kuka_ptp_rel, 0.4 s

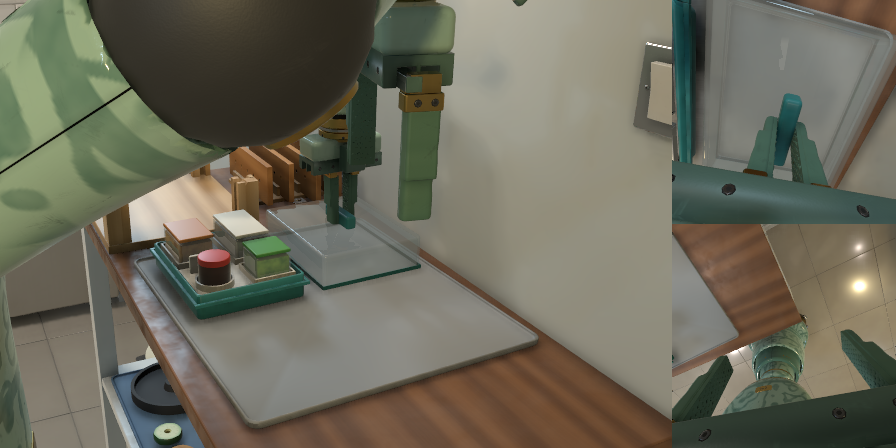R joints 137 33 -97 98 -99 123 -157, 441 -140 322, 0 0 -100, 0 -100 0, 110. L joints 76 52 -57 75 116 -123 -16, 561 413 70, 1 -1 -100, 97 23 1, 15. Torso joints 286. Base. Camera 265 -656 503, 24 89 -38, 97 -26 1

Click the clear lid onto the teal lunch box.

R: PTP_REL {A1 0.00, A2 0.06, A3 0.01, A4 0.07, A5 0.00, A6 -0.01, A7 0.02}
L: PTP_REL {A1 5.16, A2 0.82, A3 -1.61, A4 0.96, A5 6.12, A6 -5.76, A7 4.58}
L: GRIP(0.2)
